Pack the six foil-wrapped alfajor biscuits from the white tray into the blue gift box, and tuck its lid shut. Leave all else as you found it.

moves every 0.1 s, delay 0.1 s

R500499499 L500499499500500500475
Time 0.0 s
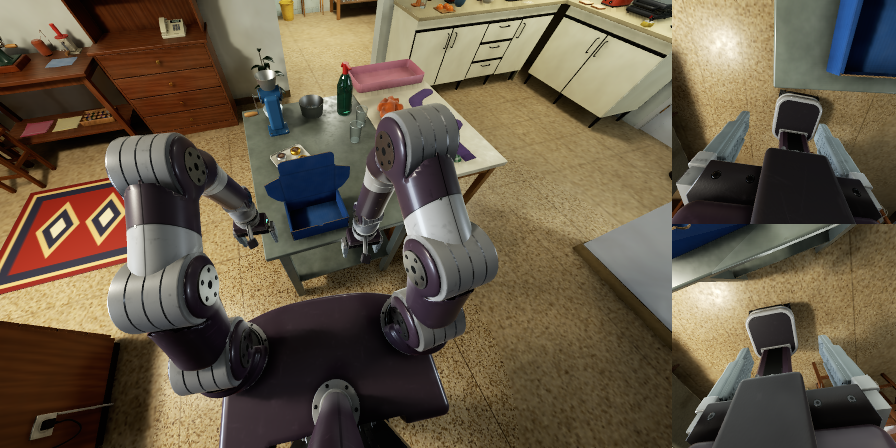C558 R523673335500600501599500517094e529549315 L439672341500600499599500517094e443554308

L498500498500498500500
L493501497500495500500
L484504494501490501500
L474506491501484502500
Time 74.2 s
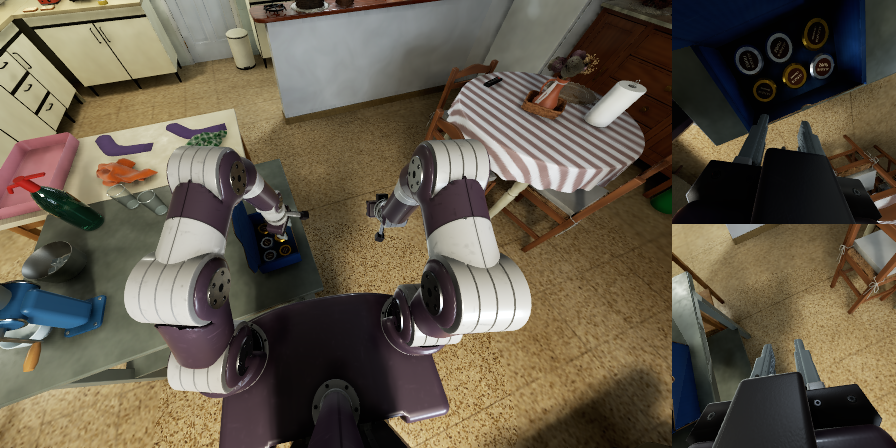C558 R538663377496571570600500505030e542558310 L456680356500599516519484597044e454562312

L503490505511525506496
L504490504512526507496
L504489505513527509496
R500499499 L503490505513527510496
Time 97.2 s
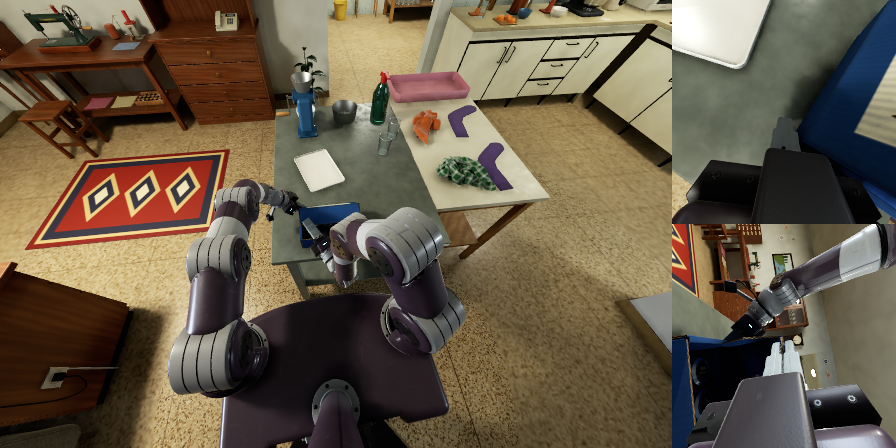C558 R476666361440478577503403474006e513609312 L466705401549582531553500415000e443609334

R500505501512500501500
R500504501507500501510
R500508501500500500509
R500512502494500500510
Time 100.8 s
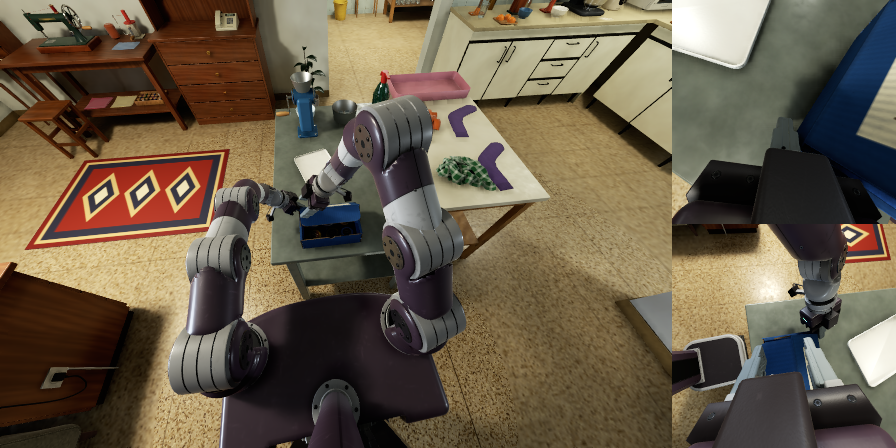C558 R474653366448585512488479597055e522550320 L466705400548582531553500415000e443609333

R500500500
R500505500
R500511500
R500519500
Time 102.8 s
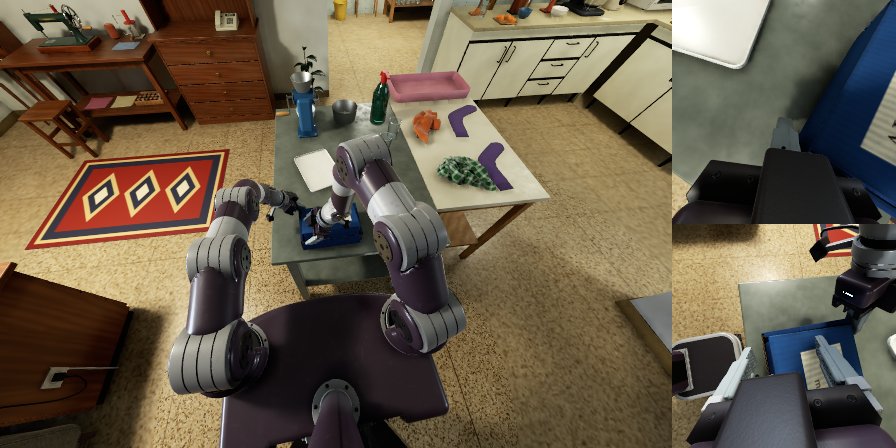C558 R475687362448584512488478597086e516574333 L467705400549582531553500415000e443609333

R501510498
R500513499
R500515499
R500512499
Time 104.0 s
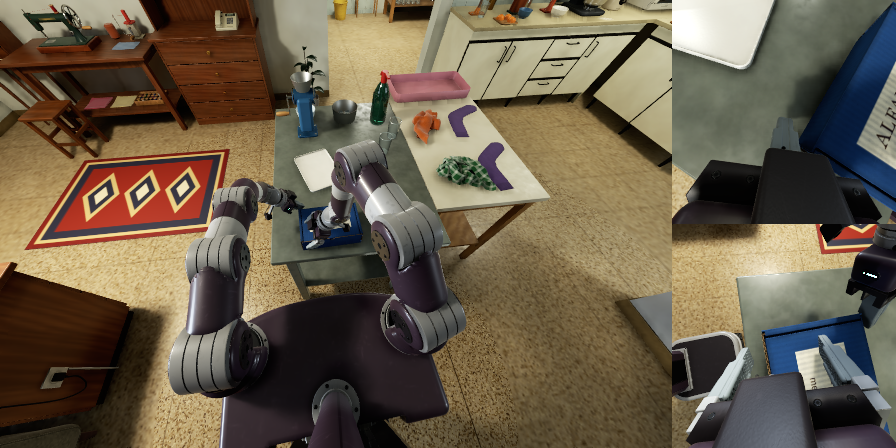C558 R475692362449585512488479597094e515578334 L464703401549582531553500415000e442609333

R513459492 L471469498
R523459488 L469466491500500500540
R532463485 L470464483500500500540
R537468483 L473466476500500500540
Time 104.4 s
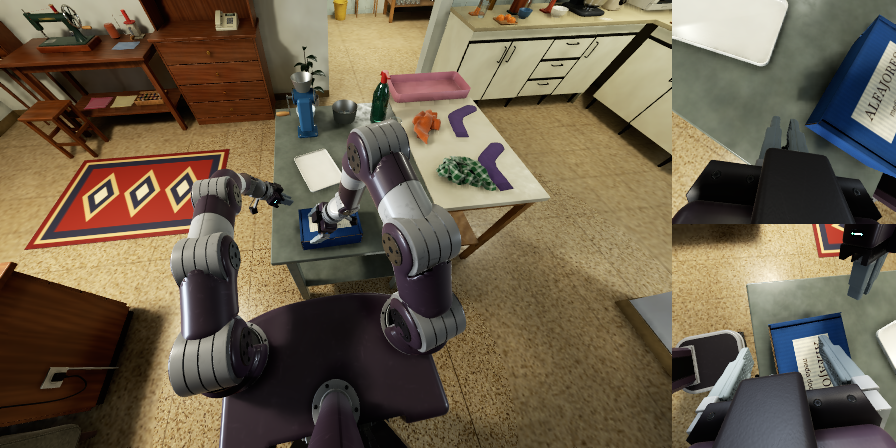C558 R482675359449585513488479597094e521564329 L452691400549582531554500416028e436599332

R539471482 L477468469499500500540
R539472481 L481471464499501500540
R536474482 L485475465499501500514
R531478485 L488480469
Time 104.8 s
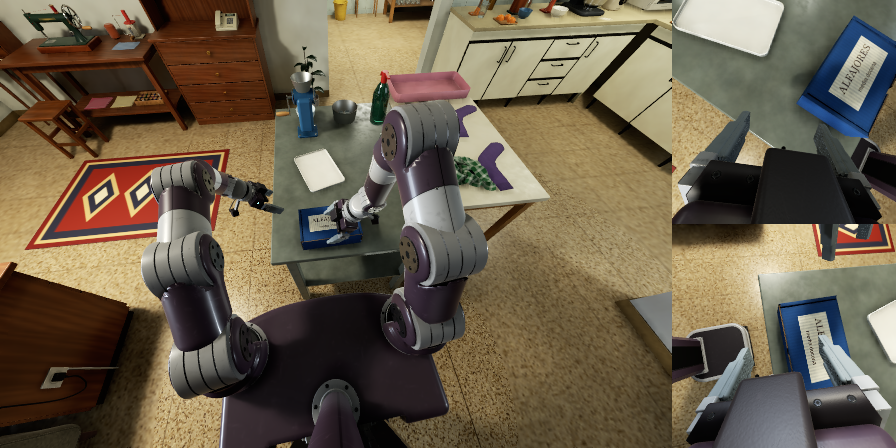C558 R498663352448585513488478597094e532551321 L442678388549581531554501416094e429582325

R523484489 L491485478
R514490493 L494491486
R506495497 L497496493
hold
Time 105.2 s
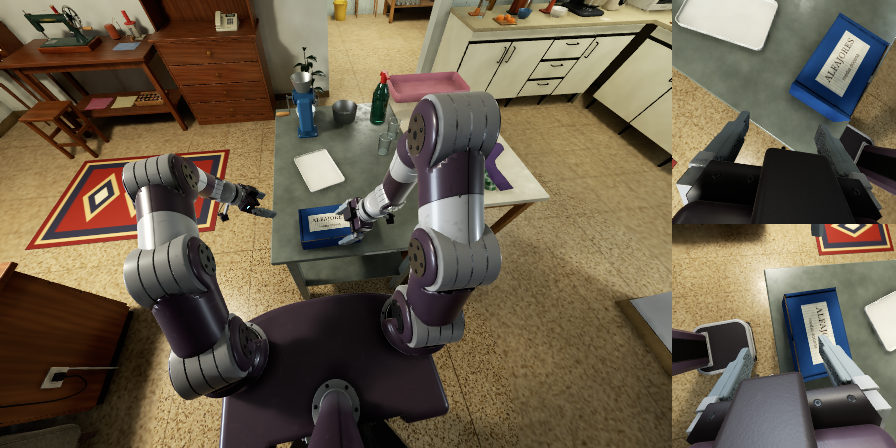C558 R506657349449585512488479597094e539545316 L439672380549582531554500416094e426573320

L501499499
hold
hold
hold
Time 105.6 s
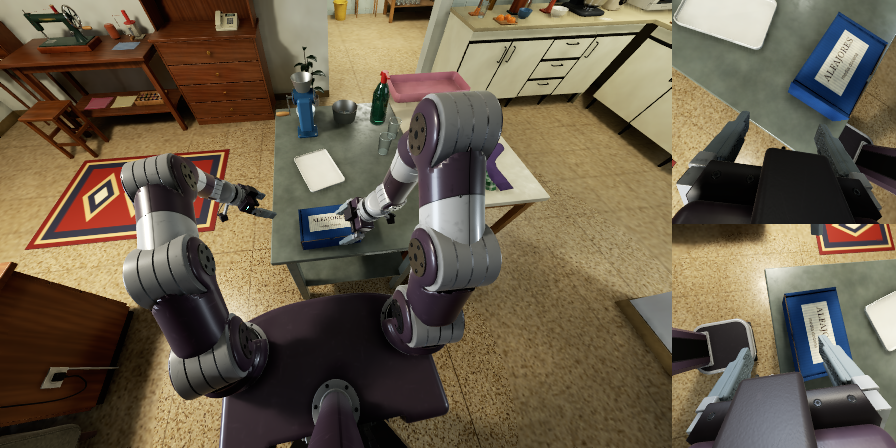C558 R507657349449585512488479597094e540544315 L439672380549582530553500415094e426573319

R501500499
hold
R501499499
hold
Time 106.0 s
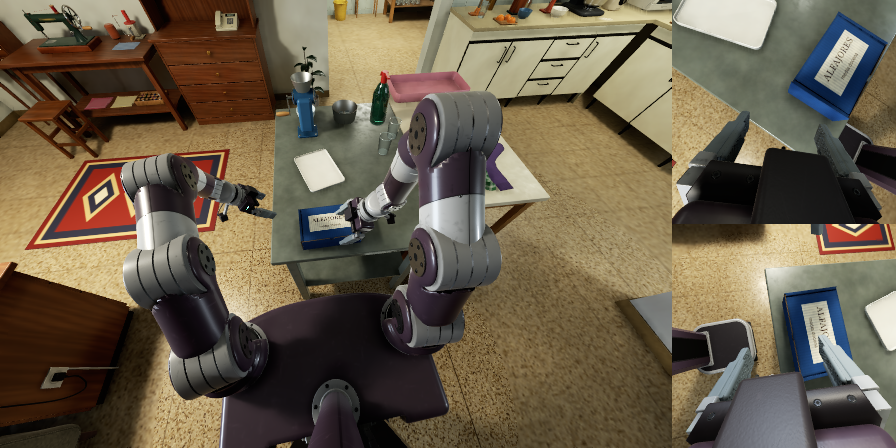C558 R507658349449585512488479597094e540544315 L439672380549582530553500415094e426573319

hold
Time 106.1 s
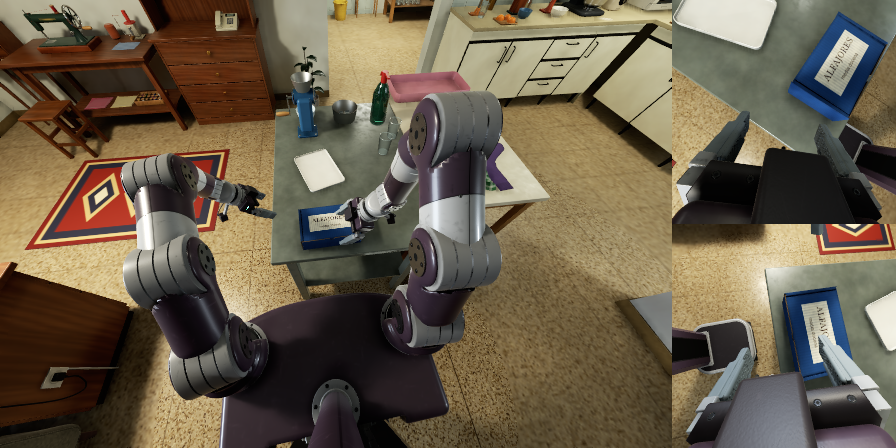C558 R507657349449585512488479597094e540544315 L439672380549582530553500415094e426573319

hold
hold
hold
hold
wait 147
done
